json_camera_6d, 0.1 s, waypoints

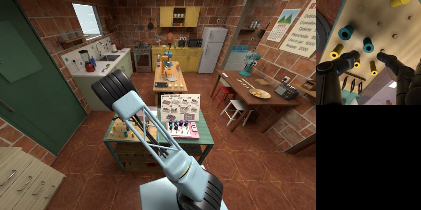R -294 184 1008, -4 71 71, -47 -64 61, 39, tips 0 -32 176, 30 123 159, 0 30 178, -30 124 157. Base. Head -15 41. Camera 1765, 0 -76 -65
{"arm": {"position": [-0.294, 0.184, 1.008], "rotation": [-0.883, 0.309, -0.353, -0.467, -0.638, 0.612], "gripper": 0.039, "thumb": [0.000, -0.032, 0.176], "index": [0.030, 0.123, 0.159], "middle": [0.000, 0.030, 0.178], "ring": [-0.030, 0.124, 0.157]}, "base": [0.000, 0.000, 0.000], "head": [-0.269, 0.708]}

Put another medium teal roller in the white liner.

{"arm": {"position": [-0.300, 0.191, 1.014], "rotation": [-0.883, 0.306, -0.356, -0.468, -0.641, 0.609], "gripper": 0.040, "thumb": [0.000, -0.032, 0.176], "index": [0.030, 0.126, 0.156], "middle": [0.000, 0.031, 0.178], "ring": [-0.030, 0.124, 0.157]}, "base": [0.000, 0.000, 0.000], "head": [-0.262, 0.710]}
